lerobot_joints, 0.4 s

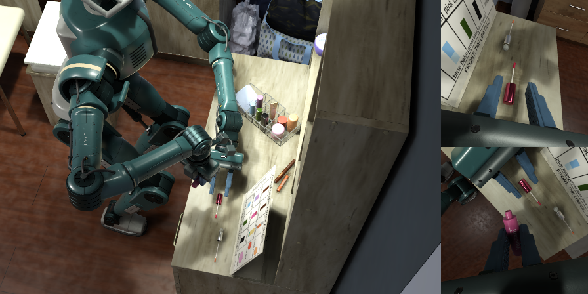R joints 121 76 -123 124 -86 83 -17, 358 -326 159, 1 1 -100, 89 -46 1, 16. L joints 58 -11 -85 63 -99 34 -30, 409 -297 45, 1 -82 -58, -100 -1 1, 33. Torso joints 338. Base. Camera 556 -1139 1722, -9 51 -86, 98 18 1
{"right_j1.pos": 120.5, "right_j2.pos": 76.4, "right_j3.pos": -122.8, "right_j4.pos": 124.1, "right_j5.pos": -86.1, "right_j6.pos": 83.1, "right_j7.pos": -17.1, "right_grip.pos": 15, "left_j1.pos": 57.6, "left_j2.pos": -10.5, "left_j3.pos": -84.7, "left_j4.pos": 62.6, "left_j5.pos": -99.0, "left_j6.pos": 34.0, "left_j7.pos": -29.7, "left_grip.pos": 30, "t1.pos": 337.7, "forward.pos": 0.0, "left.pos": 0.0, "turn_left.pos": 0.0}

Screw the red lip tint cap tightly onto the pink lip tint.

{"right_j1.pos": 120.5, "right_j2.pos": 76.4, "right_j3.pos": -122.8, "right_j4.pos": 124.1, "right_j5.pos": -86.1, "right_j6.pos": 83.1, "right_j7.pos": -17.1, "right_grip.pos": 0, "left_j1.pos": 57.5, "left_j2.pos": -11.7, "left_j3.pos": -84.8, "left_j4.pos": 61.0, "left_j5.pos": -99.2, "left_j6.pos": 33.6, "left_j7.pos": -30.1, "left_grip.pos": 30, "t1.pos": 337.7, "forward.pos": 0.0, "left.pos": 0.1, "turn_left.pos": 0.0}
